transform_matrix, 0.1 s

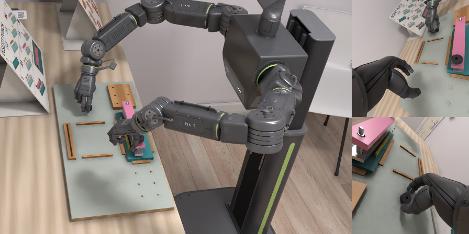R 591 -163 39, 0 0 -100, 39 92 0, 36, tips 13 15 104, 20 64 106, 5 64 105, -8 34 55, -18 33 50. L 537 199 173, 0 0 -100, -76 65 0, 42, tips 12 -12 104, 20 -67 105, 5 -67 105, -9 -34 55, -18 -32 50. Base. Camera 827 1305 1208, -29 -73 -62, -96 26 14
right matrix: -0.921 0.389 -0.001 0.591 0.389 0.921 -0.001 -0.163 0.000 -0.002 -1.000 0.039; gripper: 0.036; thumb: 0.013 0.015 0.104; index: 0.020 0.064 0.106; middle: 0.005 0.064 0.105; ring: -0.008 0.034 0.055; little: -0.018 0.033 0.050
left matrix: -0.646 -0.763 0.000 0.537 -0.763 0.646 0.002 0.199 -0.002 0.002 -1.000 0.173; gripper: 0.042; thumb: 0.012 -0.012 0.104; index: 0.020 -0.067 0.105; middle: 0.005 -0.067 0.105; ring: -0.009 -0.034 0.055; little: -0.018 -0.032 0.050
base: 0.000 0.000 0.000

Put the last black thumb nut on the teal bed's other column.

right matrix: -0.921 0.390 0.000 0.590 0.390 0.921 -0.002 -0.163 -0.001 -0.002 -1.000 0.032; gripper: 0.037; little: -0.017 0.033 0.049
left matrix: -0.646 -0.763 0.000 0.537 -0.763 0.646 0.002 0.199 -0.002 0.001 -1.000 0.173; gripper: 0.043; index: 0.020 -0.066 0.105; middle: 0.005 -0.066 0.105
